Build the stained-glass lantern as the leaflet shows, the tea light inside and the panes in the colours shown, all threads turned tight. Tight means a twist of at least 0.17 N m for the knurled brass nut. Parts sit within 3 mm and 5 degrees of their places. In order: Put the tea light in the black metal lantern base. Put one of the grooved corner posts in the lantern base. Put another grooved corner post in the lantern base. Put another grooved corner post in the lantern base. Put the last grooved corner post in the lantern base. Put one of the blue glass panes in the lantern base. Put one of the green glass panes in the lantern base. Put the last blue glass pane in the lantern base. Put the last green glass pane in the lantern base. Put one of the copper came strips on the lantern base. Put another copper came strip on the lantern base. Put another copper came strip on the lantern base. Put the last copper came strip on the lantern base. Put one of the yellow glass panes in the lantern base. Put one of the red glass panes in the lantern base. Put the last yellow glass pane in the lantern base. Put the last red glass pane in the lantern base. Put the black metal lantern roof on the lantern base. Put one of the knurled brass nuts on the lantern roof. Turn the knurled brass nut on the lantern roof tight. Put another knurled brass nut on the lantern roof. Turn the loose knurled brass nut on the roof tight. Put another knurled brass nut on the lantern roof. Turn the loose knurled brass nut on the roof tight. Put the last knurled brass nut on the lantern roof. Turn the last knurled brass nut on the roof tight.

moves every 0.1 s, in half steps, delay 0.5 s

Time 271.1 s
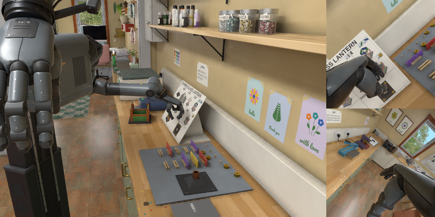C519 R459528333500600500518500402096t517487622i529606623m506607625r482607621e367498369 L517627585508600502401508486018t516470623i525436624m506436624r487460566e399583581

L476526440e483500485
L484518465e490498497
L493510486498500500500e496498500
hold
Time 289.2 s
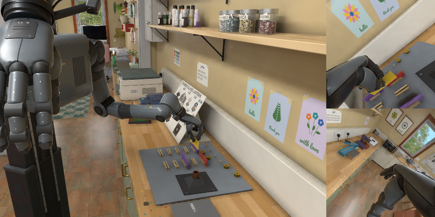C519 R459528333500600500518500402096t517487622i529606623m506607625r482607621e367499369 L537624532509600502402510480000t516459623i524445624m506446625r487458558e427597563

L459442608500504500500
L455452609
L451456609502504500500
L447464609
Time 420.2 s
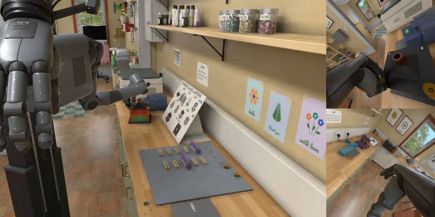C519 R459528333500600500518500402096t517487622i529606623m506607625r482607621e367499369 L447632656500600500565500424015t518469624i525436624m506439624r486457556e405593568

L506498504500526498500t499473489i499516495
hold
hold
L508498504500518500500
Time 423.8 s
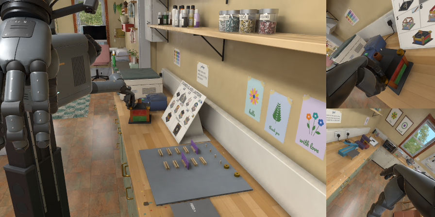C519 R458528333500600500518500402096t517487622i529606623m506607625r482607621e367498369 L446632656500600501456500410011t515468623i525434625m506445622r486457556e374576569

L512494495t502505500i500497500m500486502r500501505
R504502498 L510498495498500498500i500500499m500485502r500503506
L508500499t502501500i500503500r500502506
Lm500498501r500501505
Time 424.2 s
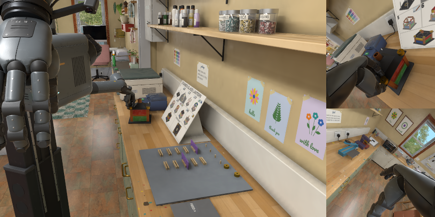C519 R458527333500600500518500402096t517487622i529606623m506607625r482607621e367499369 L446632657499600501457500410016t514470623i525432625m506445622r486457556e375576569

R500500502 L496502502m500502500r500500504
R500500502 Lm500503500
L496494502
L500480500
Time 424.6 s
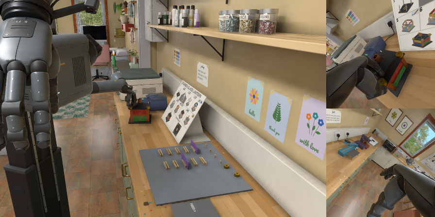C519 R458528333500600500518500402096t517487622i529606623m506607625r482607621e367499369 L448631656500600500457500410028t516475623i526430624m506429624r487460563e375576569

L511468491500502500500t500505500i500495499m500495500
R498500498 L524458475500508500500m500495500
L541460455500516500500i500496500
L558470432500524500500
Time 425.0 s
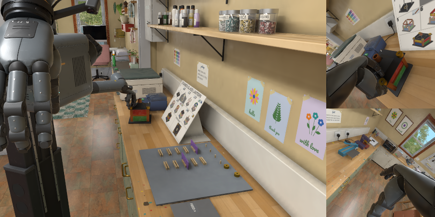C519 R459528333500600500518500402096t517487622i529606623m506607625r482607621e367499368 L447631656500600500457500410026t517475623i525432625m506432624r487460566e375576569

R500500500 L574480414500528500500
L582484407500528500500
L586486403498528500500
R500500500 L586488403498528500500e519510513
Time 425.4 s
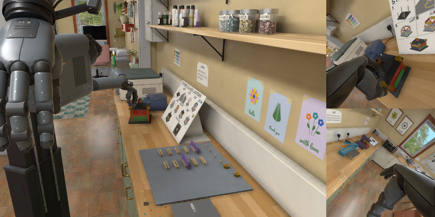C519 R459528333500600500518500402096t517487622i529606623m506607625r482607621e367499369 L452623651500600500452501412035t516479623i526427624m506427624r487460566e373574569

L584492403500528500500
L584494405500528500500
R500498500 L584496405498526500500
L586498403498526500500
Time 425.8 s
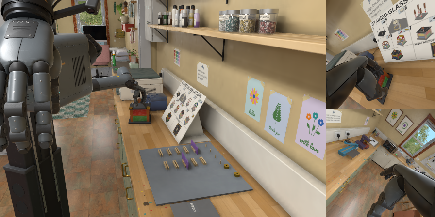C519 R459528333500600500518500402096t517487622i529606623m506607625r482607621e367499369 L469619632501600501435501424036t516479623i526427625m506427624r487460566e374576568

L586500401498526500500
L584504405500524500500
L584506405500524500500
L584508405500526500500e573520515
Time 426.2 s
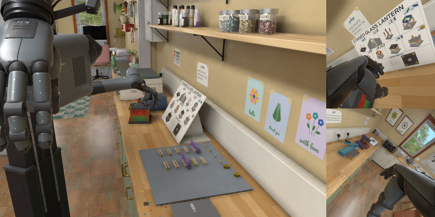C519 R458528333500600500518500402096t517487622i529606623m506607625r482607621e367499369 L489617608500600500420501441036t516479623i526427625m506427624r487460566e381580571

L584510405498526500500e577518511
L584514405498524500500e582520503
L584516405500524500500
L584518405500526498500
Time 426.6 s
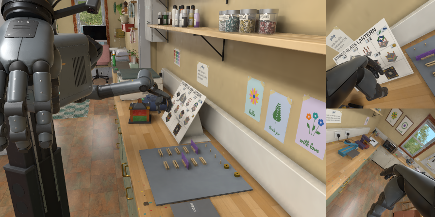C519 R459528333500600500518500402096t517487622i529606623m506607625r482607621e367499369 L505618590500600501411501454036t516479623i526427625m506427624r487460566e395586574

L584522405498526498500
R500500500 L584526405498524500500
L582528407498524500500
L582532407500526498500
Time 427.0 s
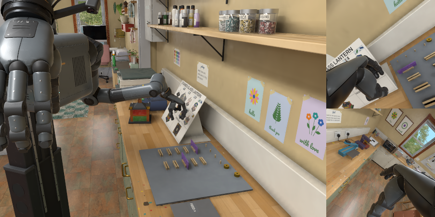C519 R459528333500600500518500402096t517487622i529606623m506607625r482607621e367498369 L523620569500600501404500472036t516479623i526427625m506427624r487460566e413590575

L582538409500526498500
L582542411498526498500
L578546413498526498500
L576552413498528498500
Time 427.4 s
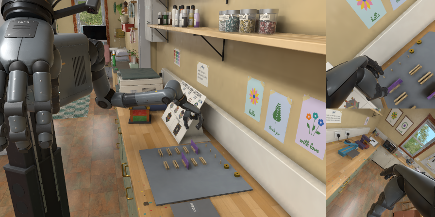C519 R459528333500600500518500402096t517487622i529606623m506607625r482607621e367498369 L541626548499600500401499490036t516479623i526427625m506427624r487460566e432593571

L569552420498526500500
L558548434498522500500
L543538453498516498500
L526526468498510498500
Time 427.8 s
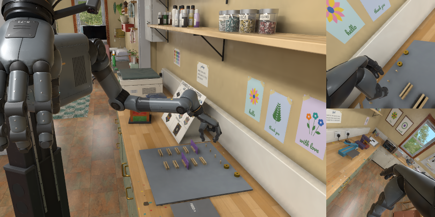C519 R459528333500600500518500402096t517487622i529606623m506607625r482607621e367498369 L559634529500600501400500510036t516479623i526427625m506427624r487460566e450592562

L513514483498506498500
hold
hold
hold
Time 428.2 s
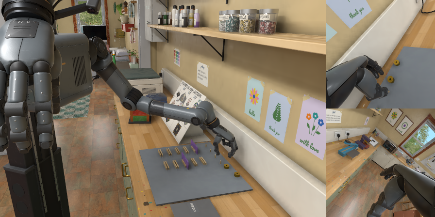C519 R459528333500600500518500402096t517487622i529606623m506607625r482607621e367498369 L572644514499600501404499526036t516479623i526427625m506427624r487460566e464587551

hold
hold
hold
hold
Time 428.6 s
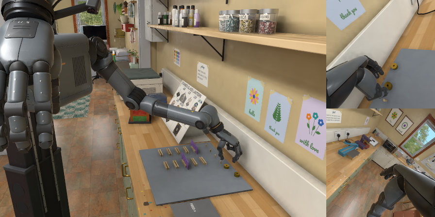C519 R459528333500600500518500402096t517487622i529606623m506607625r482607621e367498369 L573646512500600500404500529036t516479623i526427625m506427624r487460566e466586549

L498514498
L496528496
L498538498
L500538500
L500530500
L500520500
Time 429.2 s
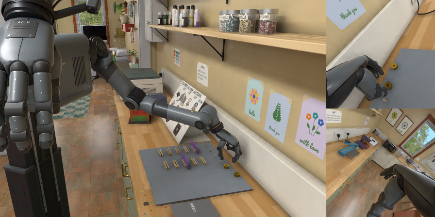C519 R459528333500600500518500402096t517487622i529606623m506607625r482607621e367498369 L573646512500600500404500529036t516479623i526427625m506427624r487460566e466586549

hold
hold
hold
hold
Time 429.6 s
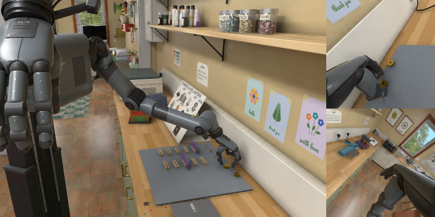C519 R459528333500600500518500402096t517487622i529606623m506607625r482607621e367498369 L573654511500600500404500529036t516479623i526427625m506427624r487460566e467586546

L496506500t501500501i500499500
L494504500
L492506499
L492508499
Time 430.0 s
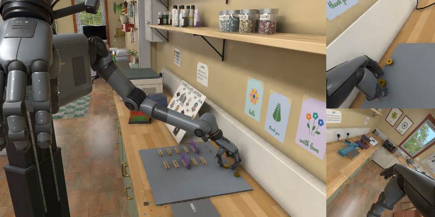C519 R458528333500600500518500402096t517487622i529606623m506607625r482607621e367498369 L573655511501600500404501529036t516479623i526427625m506427624r487460566e467586546

Lt501503500
hold
Lt501505501
Lt502506501
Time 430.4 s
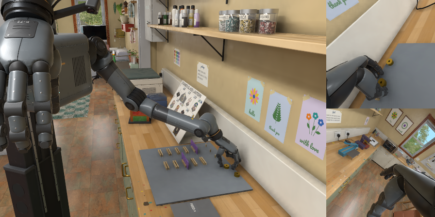C519 R459528333500600500518500402096t517487622i529606623m506607625r482607621e367498369 L573655511501600500404501529034t516478624i526427625m506427624r487460566e466587546

Lt501501501i500502500m500502500
Lt501497500i500505500m500505500
Lt501496500
Lt501496500i500505500m500505500
Lt501496500i500505500m500505500
Lt501496500m500505500
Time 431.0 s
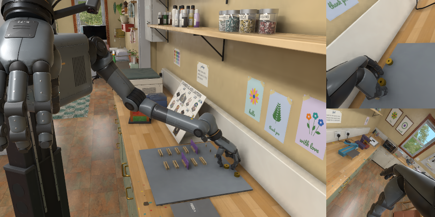C519 R459528333500600500518500402096t517487622i529606623m506607625r482607621e367498369 L572655511501600500404501529032t516476623i526428625m506428624r487460566e466587546

Lt501495500i500505500m500505500
Lt501495500i500505500m500505500
Lt501494500i500505500m500501500
Lt501498500i500505500m500499500
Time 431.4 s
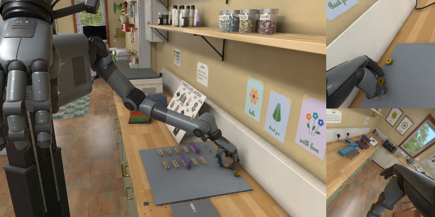C519 R458528333500600500518500402096t517487622i529606623m506607625r482607621e367498369 L572655511500600500404500529025t516475624i525433625m506433625r487460566e466587546

Li500505500
Lt501495499i500501499m500502499
Lt502486497i500504498m500506498r500500499
Lt503477494i499507497m500509497r500500497
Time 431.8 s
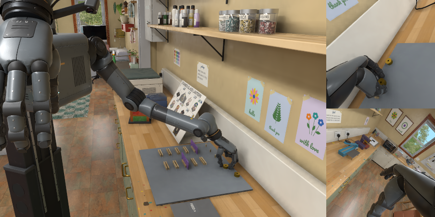C519 R458528333500600500518500402096t517487622i529606623m506607625r482607621e367498369 L572655511500600500404500529019t515474624i525440625m506437625r487460566e466587546

Lt504471490i499511496m500511495
Lr500500497
Lt504473491r500500497
Lr500500497
